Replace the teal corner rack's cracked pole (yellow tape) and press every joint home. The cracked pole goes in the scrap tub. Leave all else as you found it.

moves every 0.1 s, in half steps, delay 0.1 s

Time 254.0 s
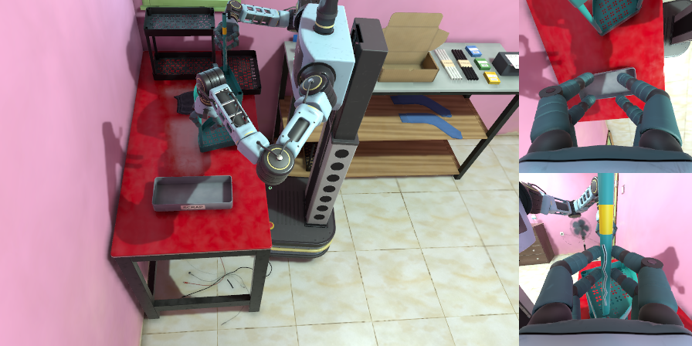C553 R479715565492502400400500508008t519489629i519513630m481513630r481489630e556733640 L469734477488597523598516486030t518523631i519477631m481477631r481523631e523703409

R485446495514490509500
R476464494520486514500
R471480492528480517500
R466492490531478520500
R463498488534476521500
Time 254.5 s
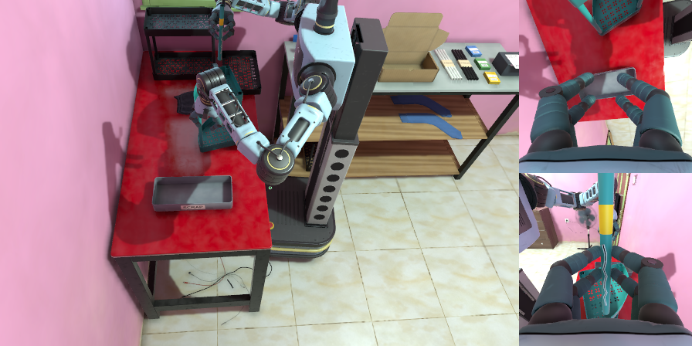C553 R475706564501515401400491497008t519489629i519513630m481513630r481489630e543727642 L469734477488597523598516486030t518523631i519477631m481477631r481523631e523703409

R463500488536476522500
R463500488536478522500
R466500490536478522500
R470500488531480520500
R473500491528482517500
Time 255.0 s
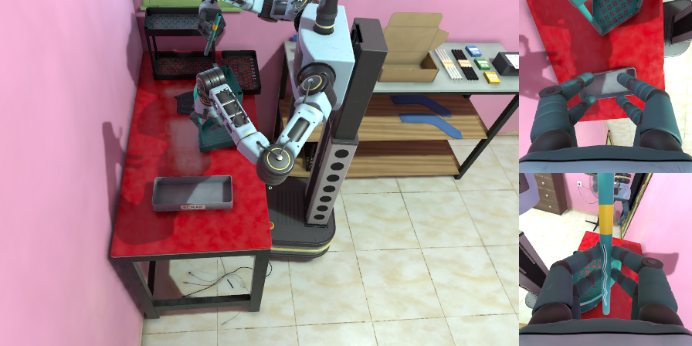C553 R467706562514541410405479476008t519489629i519513630m481513630r481489630e523721637 L469734477488597523598516486030t518523631i519477631m481477631r481523631e523703409

R480500493522486513500
R487500494517490511500
hold
hold
hold
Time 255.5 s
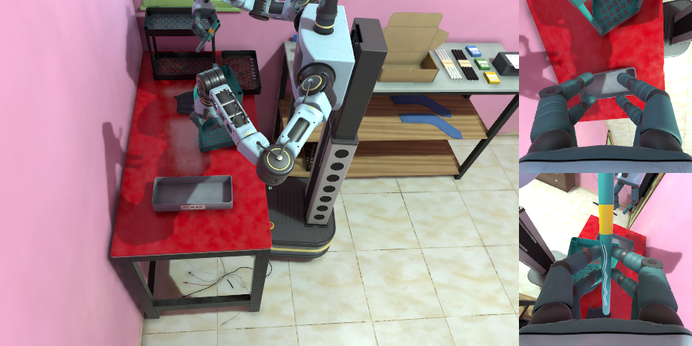C553 R463707560518554418410476465008t519489629i519513630m481513630r481489630e514716632 L469734477488597523598516486030t518523631i519477631m481477631r481523631e523703409

R503500501
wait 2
B500502503
B500507514
B499514529
B498521543
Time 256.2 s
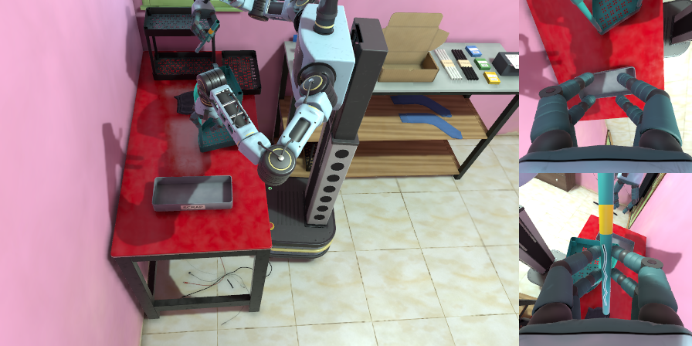C553 R462707558519554418410476464008t519489629i519513630m481513630r481489630e512716630 L470734475487597522598516488030t518523631i519477631m481477631r481523631e525703407

L504502488503500501500 B498527555
B497532564
B497534570
B497535572
B497534570
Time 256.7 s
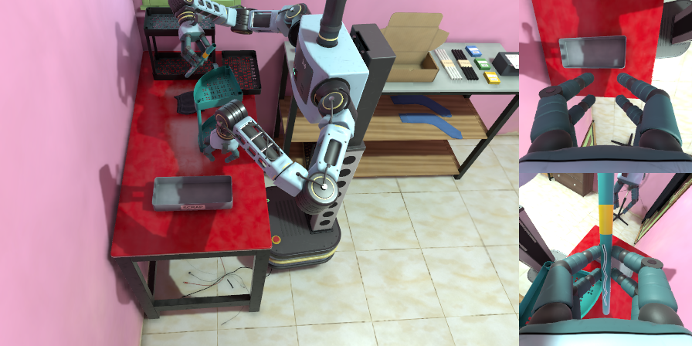C553 R460707518536554424420476445008t519489629i519513630m481513630r481489630e494716600 L485734438483596520598516509030t518523631i519477631m481477631r481523631e554703384

L501498504 B496532565
B497528558
B498523548
B499517534
B500510519
